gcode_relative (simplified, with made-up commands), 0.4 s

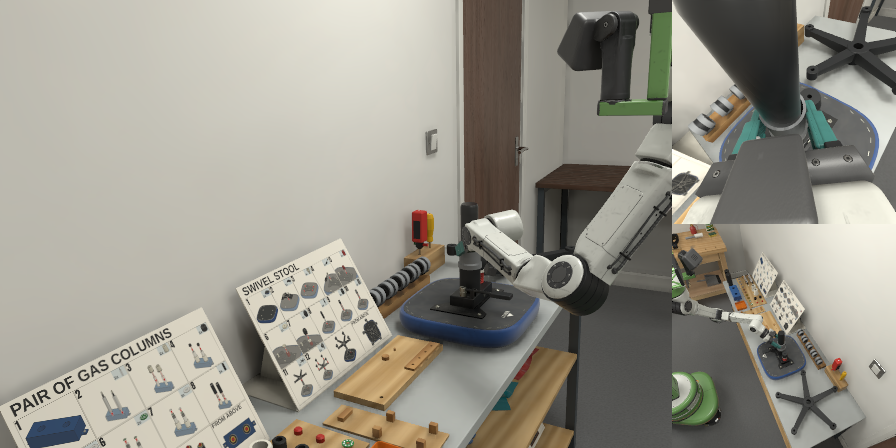R 849 -248 213, 60 -63 -50, -72 -69 0, 57. Base. Camera 291 1295 729, 52 -81 -25, -85 -53 -6

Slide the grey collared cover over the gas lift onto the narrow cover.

G91 G1 X-4.2 Y1.0 Z-0.4 A0.0 B0.0 C0.0 S47.4
